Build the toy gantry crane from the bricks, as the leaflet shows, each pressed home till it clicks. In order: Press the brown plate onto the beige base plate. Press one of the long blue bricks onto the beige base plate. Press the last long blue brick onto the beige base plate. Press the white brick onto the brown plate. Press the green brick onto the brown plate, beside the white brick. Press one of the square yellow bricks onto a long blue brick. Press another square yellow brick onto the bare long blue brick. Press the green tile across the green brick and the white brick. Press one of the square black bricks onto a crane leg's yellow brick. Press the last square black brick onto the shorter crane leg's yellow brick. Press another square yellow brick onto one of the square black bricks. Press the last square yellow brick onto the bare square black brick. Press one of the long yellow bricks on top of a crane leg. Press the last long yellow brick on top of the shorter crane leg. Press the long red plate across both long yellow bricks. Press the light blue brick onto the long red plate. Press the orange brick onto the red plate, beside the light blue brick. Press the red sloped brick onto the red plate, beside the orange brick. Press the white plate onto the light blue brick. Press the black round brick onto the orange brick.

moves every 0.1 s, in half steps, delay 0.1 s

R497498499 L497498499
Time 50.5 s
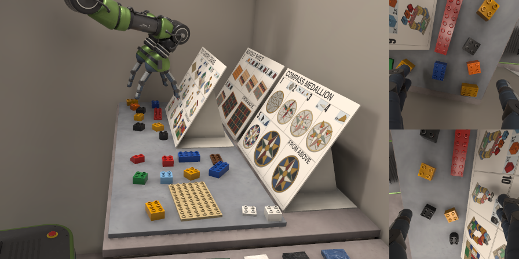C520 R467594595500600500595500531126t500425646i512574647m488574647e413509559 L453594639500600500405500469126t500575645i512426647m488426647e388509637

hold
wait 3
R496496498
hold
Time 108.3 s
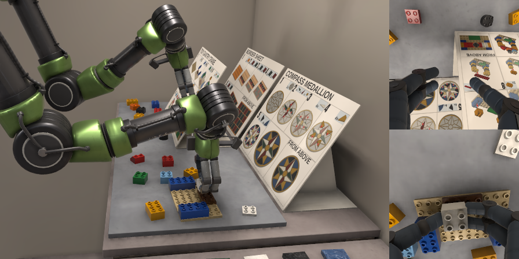C520 R508615459501600496523496403025t500480627i512522630m488522630e430570419 L495574530526596514490488599047t500533645i512469647m488468647e411571513

R497508499497500499500
R496506498
R496512498
R494522499
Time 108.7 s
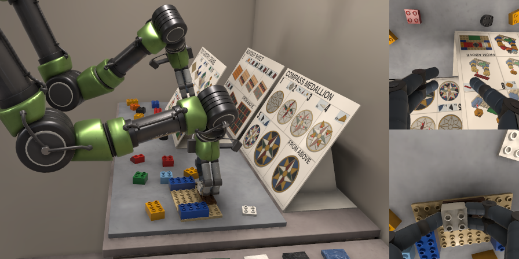C520 R509617460501600493524493403025t500480627i512522630m488522630e430570419 L495574531526596514490488599047t500533645i512469647m488468647e411571513

R494524499
hold
R496510498
R497500499
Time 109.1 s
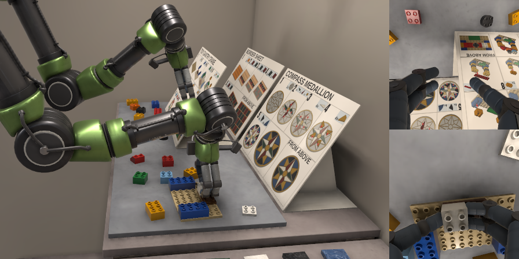C520 R509618460502600494524493403025t500480627i512522629m488522629e430570419 L495574530526596514490488599047t500533645i512469647m488468647e411571513

hold
R497500499
hold
hold
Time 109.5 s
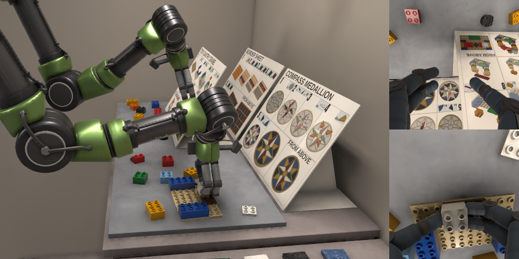C520 R509618460501600493524493403025t500480627i512522629m488522629e430570419 L496575531526596514490488599047t500533645i512469647m488468647e411571513

hold
R497500499t500513494i500487494m500487494
R497498499t500504498i500495498m500495498
R497496499t500499500i500501500m500501500
R498492501t500498500i500502500m500502500
R498480501t500497500i500503500m500503500
R494464501500502500500t500497500i500503500m500504500
R471450511502508499500t500491501i500508500m500508500
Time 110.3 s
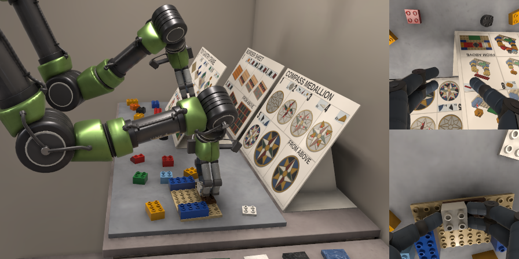C520 R509617460501600493524493403030t500477627i512524630m488524630e430570419 L496575531526596514490488599047t500533645i512469647m488468647e411571513

R441448523503518501500
R403462537504526500500t500493502i500505501
R376476547506532501500t500497501
R360490552506534501500m500500501
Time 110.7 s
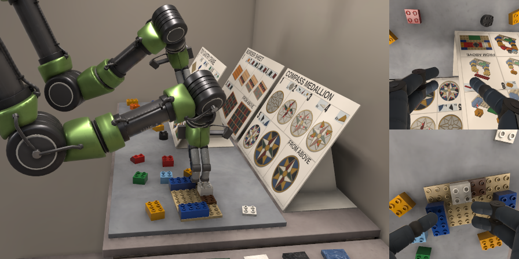C520 R498608464501600495513495401046t500468629i512531630m488532630e419574418 L496575531526596514490488599047t500533645i512469647m488468647e411571513

R360494555506534501500
R373504549506530501500
R392512542507526500500
R423522527504520500500
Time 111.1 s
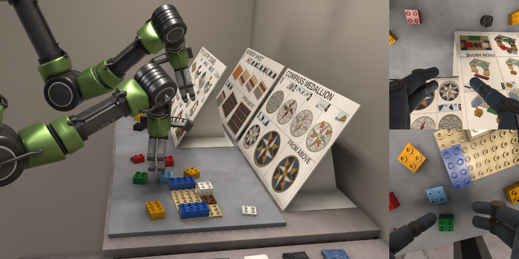C520 R477608473500600498495498400047t500468629i512532631m488532631e405577414 L495574531526596514490488599047t500533645i512469647m488468647e411571513

R453526515504514500500
R478520507
R490512504
hold
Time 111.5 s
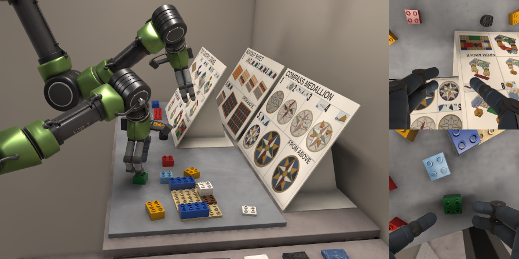C520 R466612477500600500485500401047t500467629i512532631m488531631e397577409 L495574531526596514490488599047t500533645i512469647m488468647e411571513

hold
hold
R500522500t500504501i500496500m500497500
R501544502500498500500i500495500m500496500
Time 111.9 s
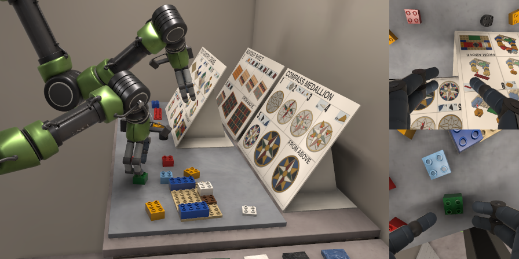C520 R466612477500600500485500401047t500468629i512532631m488531631e397577409 L496574531526596514490488599047t500533645i512469647m488468647e411571513

R500550500t500505500i500495500m500495500
R500540500500498500500t500505500i500495500m500495500
R499522498t500506500i500495500m500495500
Rt500505500i500495500m500495500
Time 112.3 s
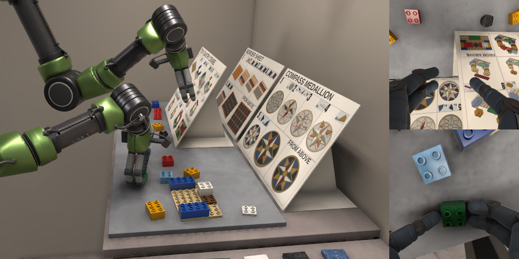C520 R466620477500600500486500401035t500473630i512526631m488526631e396577408 L496575531526596514490488599047t500533645i512469647m488468647e411571513

Rt500505500i500495500m500495500
Ri500495500m500495500
Rt500504498i500497499m500497499
R498500501t500513493i500491496m500491496
Rt500520486i500486492m500486492
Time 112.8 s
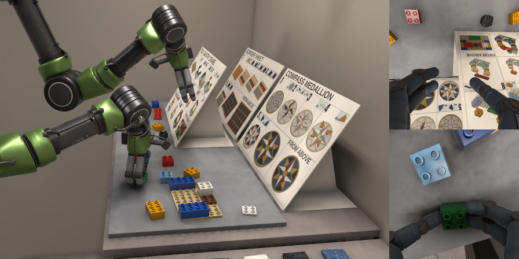C520 R466621477500600500486500401028t500477630i512522631m488522631e396577408 L495574531526596514490488599047t500533645i512469647m488468647e411571513

Rt500521485i500484491m500484491
Rt500520487i500483491m500483491
R499490498t500519489
R499476498500502500500
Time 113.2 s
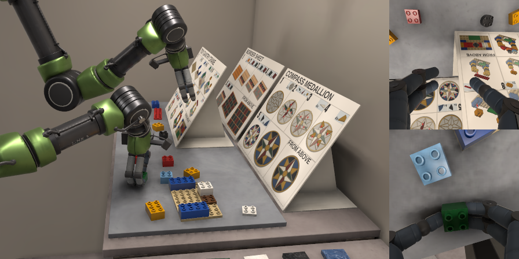C520 R466621477500600500486500401025t500480627i512522630m488522630e396577408 L496575531526596514490488599047t500533645i512469647m488468647e411571513

R511460491500510500500
R531448478500520500500
R559446458500532500500
R586454441500542500500
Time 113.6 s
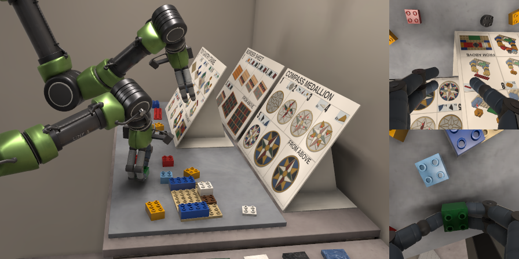C520 R469615476500600500481500402025t500480627i512522630m488522630e397577409 L495574531526596514490488599047t500533645i512469647m488468647e411571513

R602462429498550501500
R610466424499552498500
R605470427499548498500
R593474434499542498500
